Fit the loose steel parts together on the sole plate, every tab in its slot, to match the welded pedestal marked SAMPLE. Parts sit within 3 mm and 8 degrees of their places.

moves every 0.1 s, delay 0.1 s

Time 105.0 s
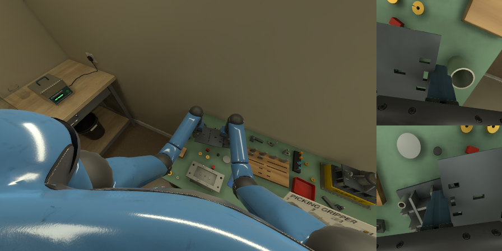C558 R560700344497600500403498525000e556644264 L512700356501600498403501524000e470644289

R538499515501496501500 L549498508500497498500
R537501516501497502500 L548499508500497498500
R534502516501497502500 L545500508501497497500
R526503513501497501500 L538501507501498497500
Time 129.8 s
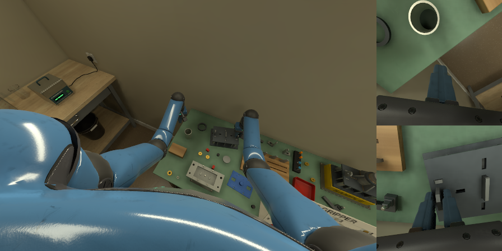C558 R584707356500600500401499516018e566635279 L484698380500600500403500475000e463639303

hold
R500491500
R501482500500499500503
R503477497499498500500
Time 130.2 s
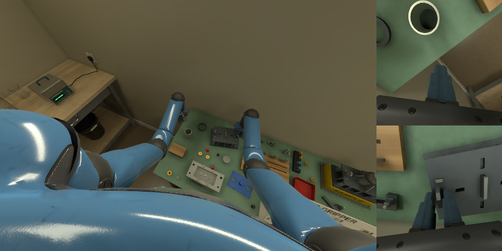C558 R585705356500600500401499516018e566635279 L484698380500600500403500475000e463639302

R508478494499496500500
R519484488499489500500
R530491482499482500500
R538496478499478501500
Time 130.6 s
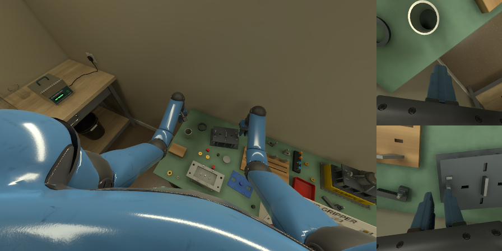C558 R591697352500600499400500504021e568636277 L484698380500600500403500475000e463639303

R541498477499477501500
R542500477500476500500
R542500477500475500500
R541501477500475500500
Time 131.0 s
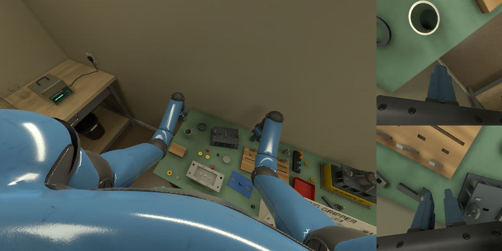C558 R611696341499600498407498464021e575638270 L484698380500600500403500475000e462639303

R541502477500475500500
R541503477500476500500
R542502476500477500500
R542502475501477500500
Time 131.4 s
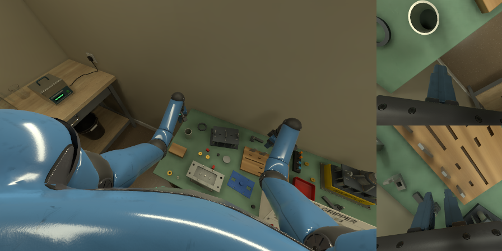C558 R627697332499600498423498436021e581638268 L484698380500600500403500475000e463639303

R541502474501477499500
R538502473500479499500
R535501474500481499500
R529501478501485499500
